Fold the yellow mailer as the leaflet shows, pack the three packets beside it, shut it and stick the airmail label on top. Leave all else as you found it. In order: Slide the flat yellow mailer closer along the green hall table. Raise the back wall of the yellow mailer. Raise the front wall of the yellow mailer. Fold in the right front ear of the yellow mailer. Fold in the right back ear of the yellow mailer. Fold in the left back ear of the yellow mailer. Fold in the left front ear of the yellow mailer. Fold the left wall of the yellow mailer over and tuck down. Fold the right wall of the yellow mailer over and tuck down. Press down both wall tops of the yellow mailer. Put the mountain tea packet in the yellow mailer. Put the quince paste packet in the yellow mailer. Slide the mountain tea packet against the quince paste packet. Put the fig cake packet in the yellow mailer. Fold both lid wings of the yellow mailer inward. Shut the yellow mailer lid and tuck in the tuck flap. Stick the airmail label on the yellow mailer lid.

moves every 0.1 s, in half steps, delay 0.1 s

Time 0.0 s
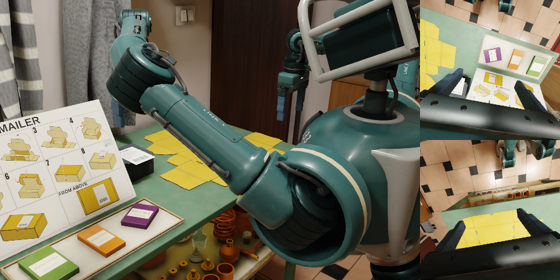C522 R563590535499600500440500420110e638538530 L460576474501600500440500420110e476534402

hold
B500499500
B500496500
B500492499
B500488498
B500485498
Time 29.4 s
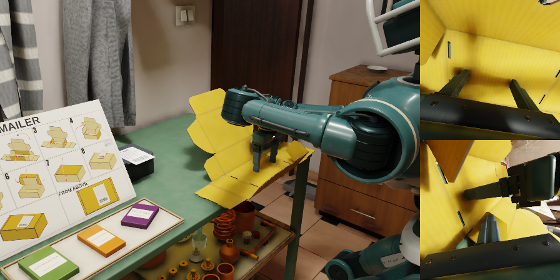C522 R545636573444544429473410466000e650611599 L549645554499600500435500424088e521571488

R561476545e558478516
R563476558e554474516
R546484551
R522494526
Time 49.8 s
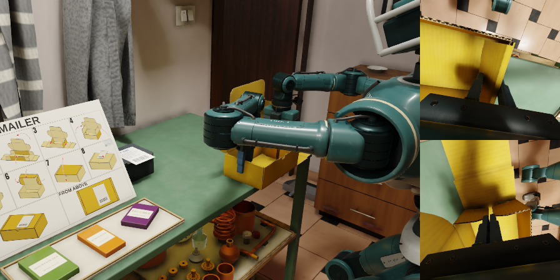C522 R562629570500600500578500438003e629582602 L529637528493599493438490423028e510575461

R502512502 L495512495498500500500
R503512505500500498506 L495510493500500498490
R502510502 L495510493500500498500
R502512502 L495512493500500498490
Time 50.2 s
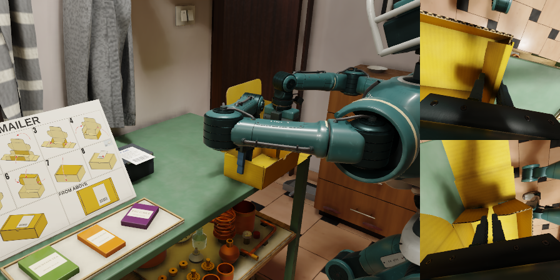C522 R562628570499600500578501438010e629582602 L529638528494600494438492422022e510576461

R502512502 L493512493500500498490e497498491
R502512502 L493512493500500498491
L495512493500500498492
L495514493501500496493
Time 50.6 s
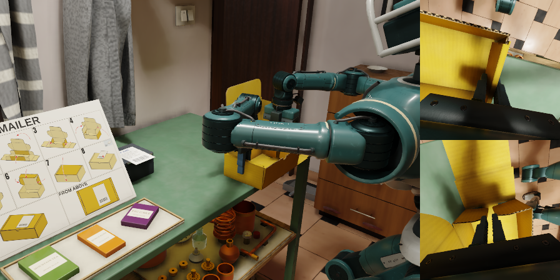C522 R562628570499600500578501438011e629582602 L529637528498600499437498422013e509576457

L495514493500502498494
L497514495498502500495
hold
hold
hold
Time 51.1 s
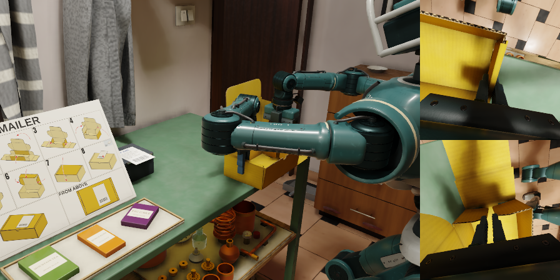C522 R562628570499600500578501438011e629582602 L528637528499600500437500422009e509576456

L497518495498500498507
L497522495
R500510500 L497526495
R500506500498500498504 L497530495
R502492502 L497530495498502500507
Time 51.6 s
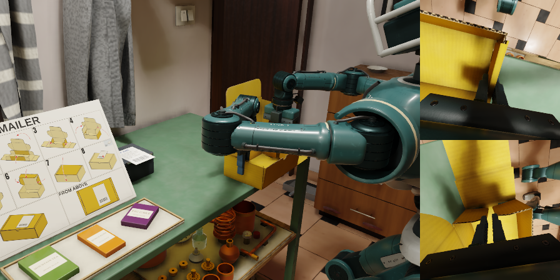C522 R562628570499600500578501438011e629582602 L528638528499600501438500422010e509576456

R503478505500502498506 L499528496
R507466507498506500500
R515464509496514501505 L501516494
R530472513489530506500 L503514492498502498500
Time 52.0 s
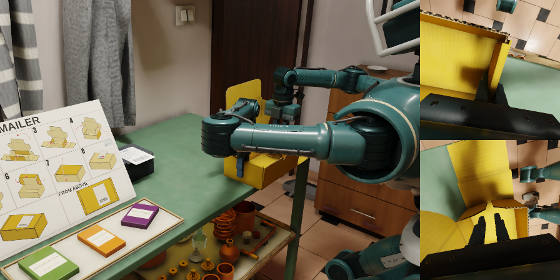C522 R563624571500600499577500436020e630580602 L528640528499600501437500422010e509578456

R546480518482548511504 L506514491498504498500
R556486518476560512500e599506526 L508514489
R562488517473568514505e618504521 L510512490498504498500
R562492517473568514500
